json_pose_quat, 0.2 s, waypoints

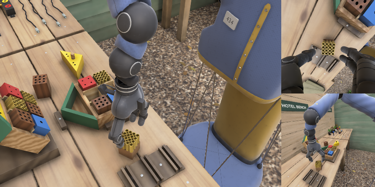R 643 48 116, 0 1 -100, -89 -46 0, 77, tips 0 -51 177, 15 49 178, -15 49 178. Camera 899 483 797, -39 -57 -72, -83 56 1
{"arm": {"position": [0.643, 0.048, 0.116], "rotation": [0.004, -0.854, 0.521, 0.003], "gripper": 0.077, "thumb": [0.000, -0.051, 0.177], "index": [0.015, 0.049, 0.178], "middle": [-0.015, 0.049, 0.178]}}

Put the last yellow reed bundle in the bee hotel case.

{"arm": {"position": [0.645, 0.047, 0.090], "rotation": [0.002, -0.851, 0.525, 0.002], "gripper": 0.063, "thumb": [0.000, -0.042, 0.177], "index": [0.015, 0.041, 0.178], "middle": [-0.015, 0.041, 0.178]}}
